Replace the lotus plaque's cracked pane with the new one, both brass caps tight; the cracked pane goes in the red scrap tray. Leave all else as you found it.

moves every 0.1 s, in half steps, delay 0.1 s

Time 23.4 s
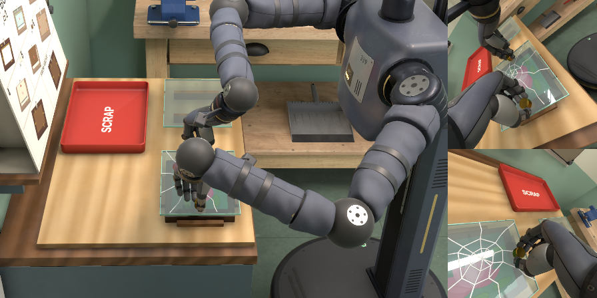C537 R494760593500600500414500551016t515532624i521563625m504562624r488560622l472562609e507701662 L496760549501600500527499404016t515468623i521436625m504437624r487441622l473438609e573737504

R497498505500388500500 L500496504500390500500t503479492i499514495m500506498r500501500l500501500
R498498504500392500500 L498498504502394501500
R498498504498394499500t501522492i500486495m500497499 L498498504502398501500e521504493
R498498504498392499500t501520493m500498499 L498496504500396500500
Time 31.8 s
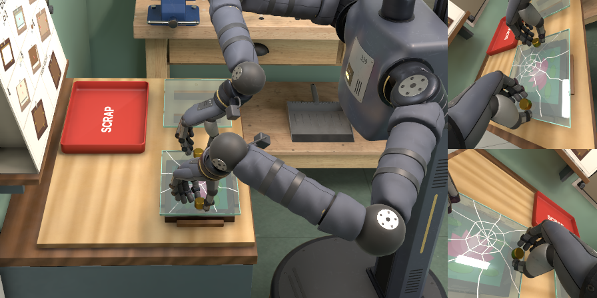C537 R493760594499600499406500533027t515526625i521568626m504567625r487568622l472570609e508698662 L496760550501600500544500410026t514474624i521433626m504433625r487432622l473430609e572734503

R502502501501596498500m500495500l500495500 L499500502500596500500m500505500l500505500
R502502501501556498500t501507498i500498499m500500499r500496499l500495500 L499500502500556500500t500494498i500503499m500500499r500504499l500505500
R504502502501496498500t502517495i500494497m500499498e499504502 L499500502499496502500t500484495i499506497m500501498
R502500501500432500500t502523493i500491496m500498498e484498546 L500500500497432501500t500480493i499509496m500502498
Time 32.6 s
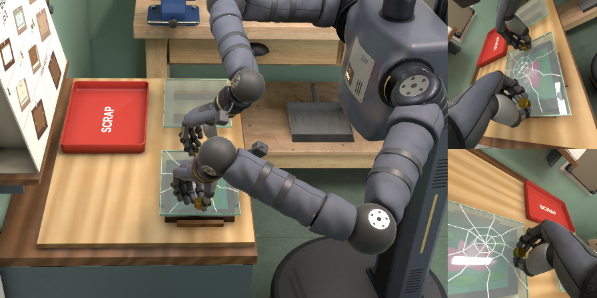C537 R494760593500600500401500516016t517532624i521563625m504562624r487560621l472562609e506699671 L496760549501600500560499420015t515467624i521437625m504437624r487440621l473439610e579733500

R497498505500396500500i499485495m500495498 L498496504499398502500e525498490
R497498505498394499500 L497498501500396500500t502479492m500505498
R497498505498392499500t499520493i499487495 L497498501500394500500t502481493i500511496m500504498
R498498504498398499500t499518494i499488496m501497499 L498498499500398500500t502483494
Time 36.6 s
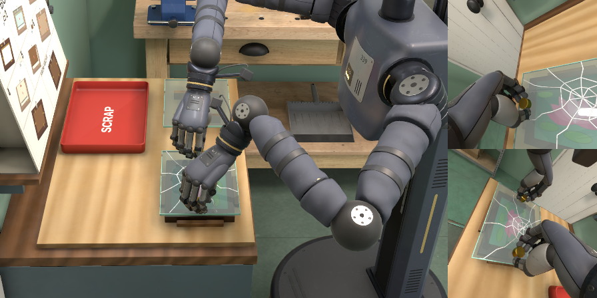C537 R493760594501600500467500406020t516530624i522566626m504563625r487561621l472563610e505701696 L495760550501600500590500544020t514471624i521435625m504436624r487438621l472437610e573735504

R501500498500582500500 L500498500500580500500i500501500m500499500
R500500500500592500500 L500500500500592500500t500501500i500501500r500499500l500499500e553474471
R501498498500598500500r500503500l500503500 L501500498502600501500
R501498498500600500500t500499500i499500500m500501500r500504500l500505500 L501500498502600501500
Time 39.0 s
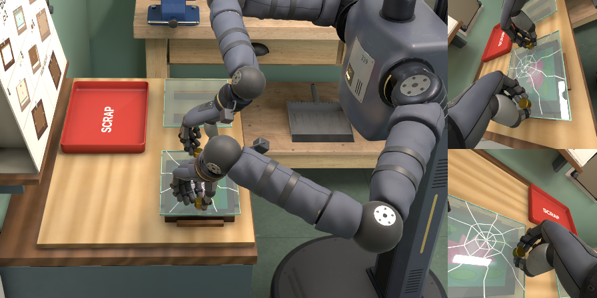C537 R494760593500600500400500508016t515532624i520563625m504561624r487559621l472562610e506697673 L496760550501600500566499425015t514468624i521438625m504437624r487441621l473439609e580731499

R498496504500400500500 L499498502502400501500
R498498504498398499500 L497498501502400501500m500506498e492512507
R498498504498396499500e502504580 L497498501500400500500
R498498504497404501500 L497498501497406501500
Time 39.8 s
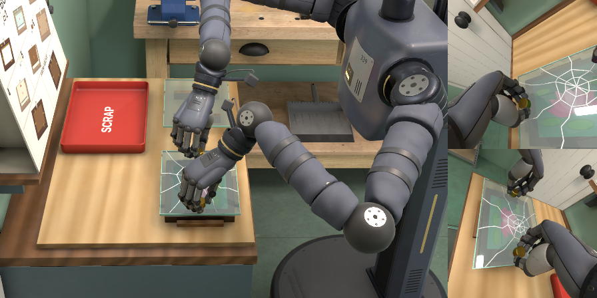C537 R493760594500600501468501405015t516533623i520564625m504562624r487559621l472562610e505701696 L495760550500600501589500546015t514468623i521438625m504437625r487441621l473439609e570736505

R500496500500498500500t500498500i500501500m500501500r500502500l500502500e501494503 L501498498498500499500t500501500i500498500m500498500r500498500l500498500
R500498500500538500500t500497500i500502500m500503500r500503500l500503500e501484494 L501498498498540499500t500502500i500497500m500497500r500497500l500497500
R502498501500564500500r500503500l500503500 L503498499498564499500t500502500i500497500m500497500r500496500l500496500
R503500499500576500500m500501500 L503500499500576500500
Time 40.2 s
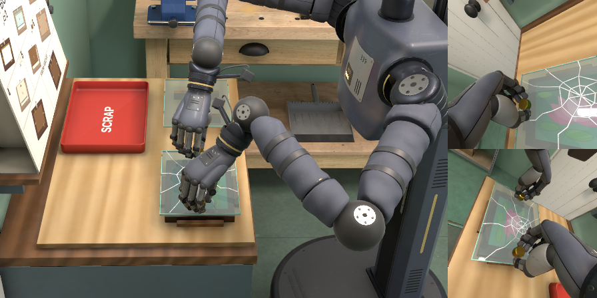C537 R493760594500600500460500408021t516530623i520567625m504564624r487562621l472564610e505698695 L495760550500600500593500538021t513471624i521435625m503435625r487439621l473437609e574734502

R501500498500588500500 L501500498501588498500i499500500r500499500l500499500e554476469
R498500499500598500500 L501502498500598500500t501501500r500495500l500496500
R500500500500602500500t500499500r500501500l500501500 L501500498502602501500t501501500i500499500l500496500e529476483
R501498498500600500500i500498500 L501500498502600501500m500499500l500496500
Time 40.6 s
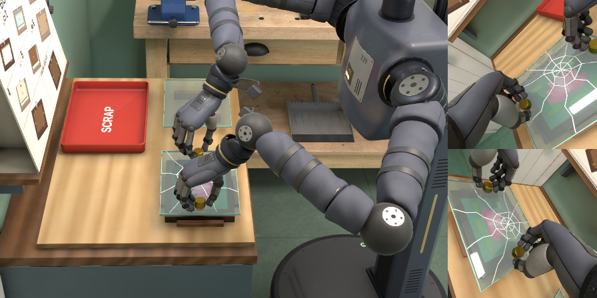C537 R493760594500600500412500452022t516529624i520567625m504564624r487563621l472565610e505695683 L496760550501600499596499474023t514472624i521435625m503434625r487435621l473433609e583730498

R501498498500600500500 L498498499502600501500t501501500
R500500500502604501500 L498500499500602500500
R500502500503606499500t500498501i501496500m500498501r500499500l500498500 L497500501500606500500t501497500i500503500m501503500r500504500l500504500
R501502498501612498500e516542410 L499500502500614500500m501504500r500505500
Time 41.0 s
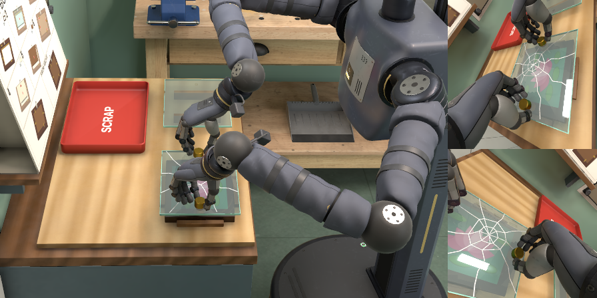C537 R493760594499600500403499524023t515527624i520565625m504564624r487564621l472566610e507696664 L496760550500600499553499415025t515473624i521433625m503433625r487432621l473431609e575731501

R503502499501612498500t500502500i500499500m500502501r500497500l500497500 L499500502502612501500i500503500m500504500l500505500
R502502501501578498500t501513497i500495498m500499499r500499500l500500499 L499498502502578501500t500501500i500499500m500499500r500504500l500504500
R502500501500528500500t502521494i499491497m500496498r500499500l500499500 L499498502500528500500t500494499i500502500m500499500
R503500504500462500500t503526492i499487496m500493498r500497500l500497500e490496529 L502498501498462499500t501484495i500506498m500502499
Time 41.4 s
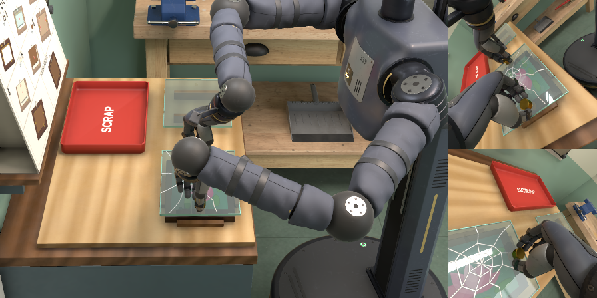C537 R493760593500600500437500578019t515528624i521562625m504563624r487561621l472563609e510703653 L495760550500600501491501400022t515472624i521436625m504436625r487438621l473437609e563731508

R501498503500408500500t503524492 L502500501498408499500t502475491i499511496m500506498
R500498504500388500500t502523492i499486495r500497500e477480587 L504498502497388501500i499511496
R499498506500388500500 L502496505499390502500t505478493i499513496m500504499r500501500l500501500
R499498506500392500500t501521492 L499496506500396500500m500505499
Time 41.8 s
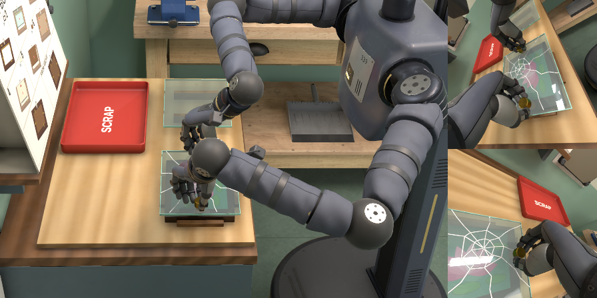C537 R494760593500600500404500528016t516531624i520563625m504561624r487558621l472560609e506699668 L496760549500600499551499414015t513467623i521436625m504438624r487439621l473437609e578731500

R500498504500396500500t500521493m500497499 L500498504502400501500r500501500
R500498504498398499500t500519493i500487496m500498499 L500498504499400502500t506479492
R499498506499398497500t500518494i500488496 L500498504499400502500t506480492m501504498
R499498506500396500500t499516495i500490497 L498498504499398502500t506482493
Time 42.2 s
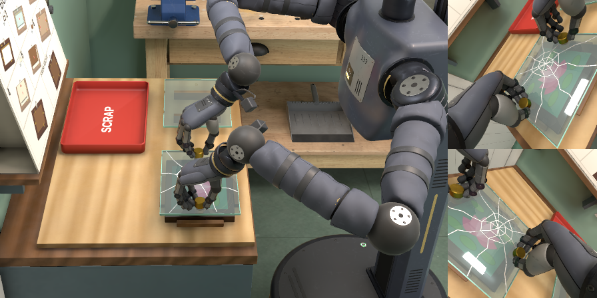C537 R494760593500600500410500455016t516531624i521563625m504561624r487558621l472560609e504699687 L496760550501600500596499470015t513467624i521436625m504438625r487440621l472438609e582729498

R498498504500402500500t499514495m500498499 L498498504499404502500t506482494i499512496
R498498504498412499500i499488496 L498496504500412500500
R498498504498418499500t499512496i499489497m500498499 L499496502498420499500t505482494
R499498502497438501500t499505499i500495499m500499500e502508519 L499496502498440499500t502492498i500505499m500502500
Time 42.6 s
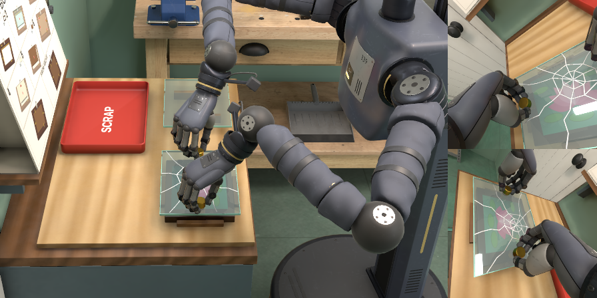C537 R494760594500600501458501409016t516532624i521564625m504561624r487558621l472560609e505702696 L496760550500600501593500536015t514468624i521436625m504438624r487441621l472438609e572733503

R499498502497466501500t501500500i501500500m501500500 L499496502497466501500t499500500i500499500m500499500
R499498502499508502500t500498500i500502500m500502500r500502500l500502500 L499498502498508499500t500501500i500498500m500498500r500498500l500498500
R499500502500546500500t500498500i500503500m500503500r500504500l500504500e501488498 L499498502500548500500t500503500i500497500m500497500r500496500l500496500
R502500501500568500500t499497500i499503500m500503500r500504500l500504500 L500498500500570500500m500498500
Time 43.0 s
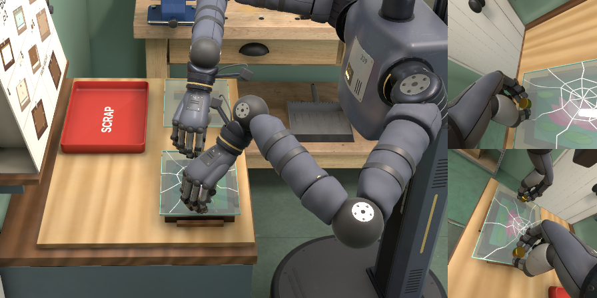C537 R493760594500600500468500405020t517530624i521566626m504563624r487559621l472561609e505701696 L495760550500600500589500546019t513470624i521435625m504436625r487440621l472437609e572733503

R503498499500582500500t500498500 L501498498500582500500i500499500
R501498498500592500500t500498500i500500499r500504500l500504500 L501500498500592500500i500501500e552476472
R501500498500598500500t499499500m500502500r500506500l500506500 L501500498500598500500r500499500l500499500
R501500498500600500500i500499500 L501500498502600501500
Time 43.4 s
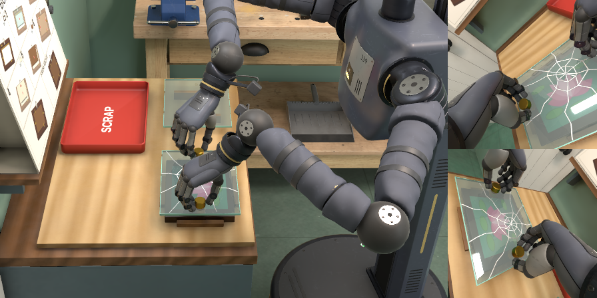C537 R493760594501600500419501441024t516527624i521568625m504565625r487564621l472566609e505697687 L496760550501600499599499486022t514472624i521434625m504435625r487437621l472434609e582729498

R500500500500600500500 L498500499502598501500t501501500m500499500r500496500l500496500
R500500500500602500500 L498500499502600501500t501502500i500499500m500498500
R502500501502604501500m500501501 L499500502500604500500
R502500501503608499500i500494500m500496501r500495500l500495500 L500500500500608500500t501496500i500504500m500504500r500504500l500505500
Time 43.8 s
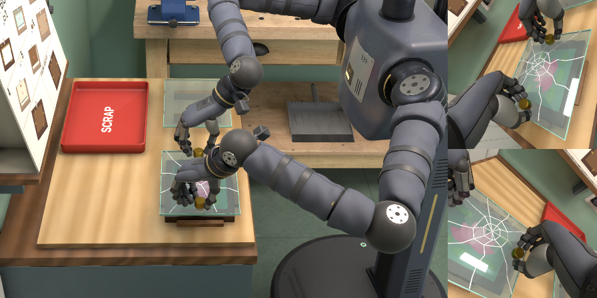C537 R493760594500600499401500511026t515527624i521567626m504567625r487568621l472570609e506697668 L496760550500600500564500423024t514473624i521434625m504434625r487433621l472431609e578730500

R501502498501614498500 L500500500500614500500t501496500i500504500m500504500l500505500
R503502499501604498500t500499500m500495500l500495500 L499498502502604501500i500504500m500504500
R502502501501564498500t501505499i500499499m500500499r500496500l501496500 L498500504500566500500i499500500m500499500r500504500l500503500
R502500501500508500500t501514497i500495498m500499499 L499500502498510499500t500488496i499505498m500501499e492492503
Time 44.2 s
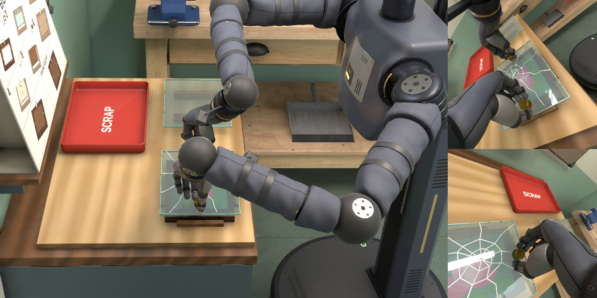C537 R493760594500600500435500576022t515526624i521562626m504562626r487563621l472565609e510702653 L496760550500600501495501400019t516471624i521437625m504437625r487437621l472435609e563731508

R501498503500444500500t502522494i499491497m500498498 L502500501497442501500t501478493i499509497m500503499
R501498503500400500500t501514496i500494498m500499499 L504498502497400501500t501481494
R502498505500388500500m500499499 L502498505500388500500t502484495m500503499r500501500l500502500
R499498506500390500500t500514496i500492497m500498499 L497498505500392500500t503483495i500511497m500505498
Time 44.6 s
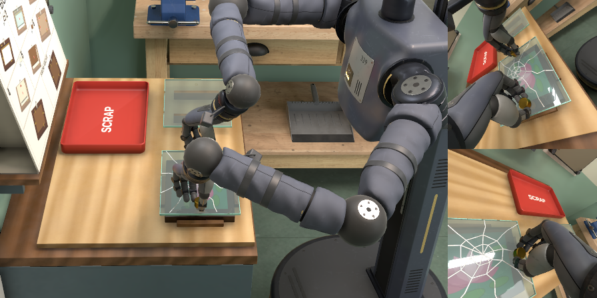C537 R494760593500600500408500540017t516531623i521562625m504563624r487560621l473562609e507698665 L496760549500600499538499408016t514468623i521437625m504437625r487440621l472438609e576730500

R499498506500394500500t500516495i499490496m500497499 L498498504499398502500t504480493i500512496m500506498
R497498505500398500500t499519494i499489496m500497499 L500498504499400502500t504478492i499512496
R497498505500398500500t499520493i499488496m500497499 L500498504501400503500i499512496e509526504
R497498505498396499500t499521493i499486496m500495499r500498500l500497500 L498498504502398501500t504477492i499513496m501507498r500502500l500501500e481558524
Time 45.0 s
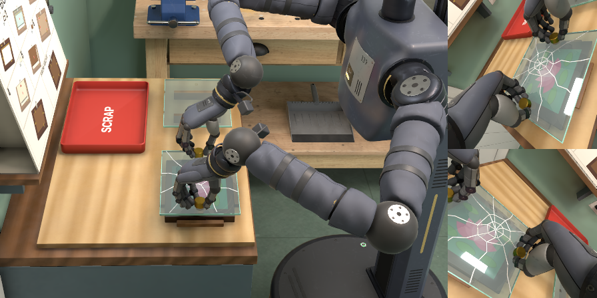C537 R494760593500600501406500467016t517532623i521562625m504562624r487560621l473562609e505697683 L496760550500600499591499459015t515468624i521438625m504438625r487441621l472439609e583731498

R497498505498404499500t499514495i499490497m500496499l500498500 L499498502500404500500t503485495i500509497m501504498r500501500
R496498503497438501500t500503499i500498499m500499499r501500500l500501500 L499498502500436500500t501497499i500502499m500501499r500499500l501500500
R496498503497484501500t501498500i500501499m500501499r500503500l500503500 L499498502498484499500t500501500i500499500m500499500r500498500l500498500
R498500504500542500500t500497500i500502500m500503500r500504500l500504500e496518482 L500498500498544499500t501502500i499497500m500498500r500496500l500496500
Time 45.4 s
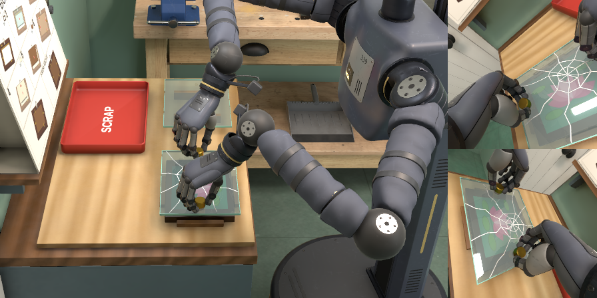C537 R494760594500600500437500423017t517531624i521563625m504562624r488559621l473561609e505698693 L496760550499600501599500512017t514469624i522437625m504437625r487441621l473440609e578737501

R499500502500584500500l500503500 L500498500498586499500t501502500i500497500m500497500r500496500l499496500
R501500498500602500500 L501500498500602500500l500497500
R501498498500604500500 L499500497500604500500t500501500i500499500
R501498498502604501500e509490402 L499500497500604500500
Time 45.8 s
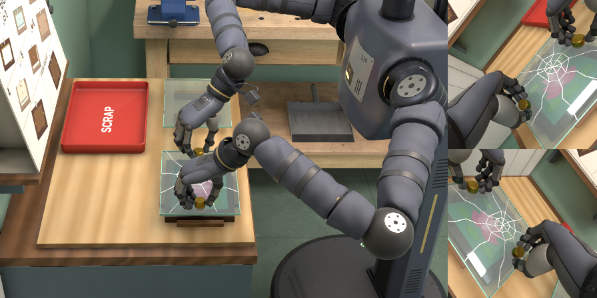C537 R493760594500600500404500471022t517529624i521565625m504565624r487563621l473565609e504700679 L496760550500600499589500454022t515472624i521434625m504434625r487437622l472436609e582734499

R500500500502608501500 L498500499501608498500
R500500500502612501500t499498501i500496500m500497501r500499500l500499500e521498401 L498500499501612498500i500503500m500504500r500501500l500501500
R500500500500616500500 L500500500502618501500
R500498500500604500500t499501500i499500500m500501500r500498500l500498500 L499500502502604501500i500503500
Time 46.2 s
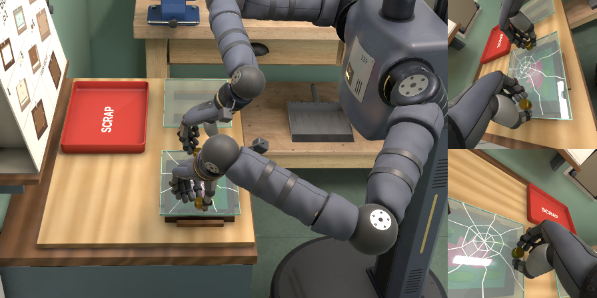C537 R493760594500600500413500549022t516527624i521563625m504564625r487562621l473565609e508700659 L496760550500600500529500404022t515472624i521436625m504436625r487437622l472436609e569735506

R500500500501564498500t501514497i499495498m500498499r500500501l500499500 L499500502500564500500t500495499i500501500m500499500
R500500500501526498500t502524493i499490497m501496498r500497500l500496500 L502498501498528499500t501485496i499505498m500501499r500502500l500502500
R501498503502508501500t503527491i500487496m501494498l500497500 L502498501t502476493i499509497m500504499
Rt503525491 Lt503476492i499511496m500505498
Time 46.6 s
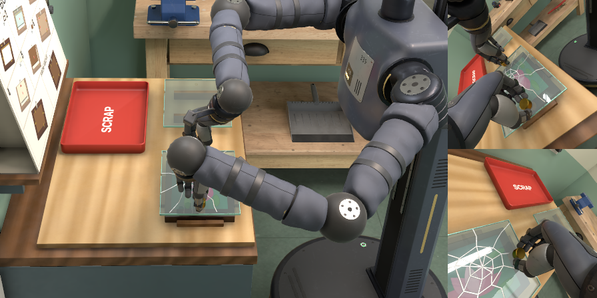C537 R494760593500600500439500580017t515530624i521562625m504561624r487560622l472562609e510703652 L496760549500600500488500401018t515470624i521437625m504437624r487438622l472437609e562734510

Ri499486495m500495498r500498500l500499500 Lt503477492i500512496m501505498r500502500
Li500513496m501505498l500501500
Rt502521493i499487496m500496499 L499498506t502480493i500512496
Rt502519493i499488496 Lt502481494i499511497m500504499
R499496506t502518494m500497499 L501496507t501482494i499510497m500503499
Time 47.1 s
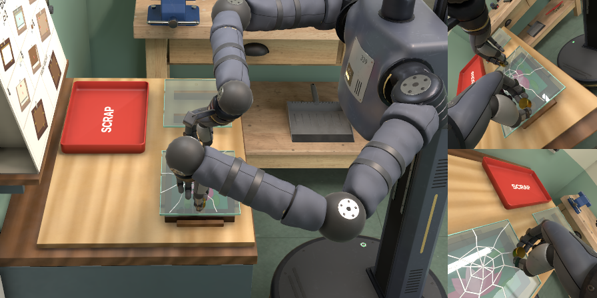C537 R494760593500600501440499580016t515531624i521562625m504561624r487558622l472560609e510703652 L495760549500600500488500401016t515469624i521438625m504438624r487441621l472439609e561734510

R497494505498498499500i499489496 L501494507i499509497
Rt501517494 L502494505499498502500t501483494
R499494506t501517495i500490497 L502494505t501483495
R499494506499478502500m500498499 L500496504500480500500
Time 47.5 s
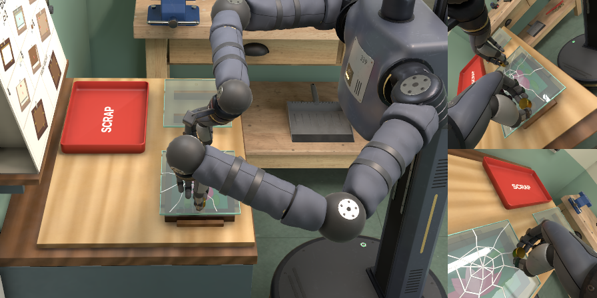C537 R493760594500600500440500580016t515530624i521562625m504561624r487558622l472560609e510702653 L496760549500600500489500401016t515469624i521438625m504438624r487441621l472439609e562734510

R499496502500432500500t502517495 L500496504500434500500t501484495
R499498502500396500500t502516495 L500498504500396500500i500508498e581500451
R500498504500384500500 L501496503499384502500t502484495
R500498504500386500500t503515495 L501496503499388502500
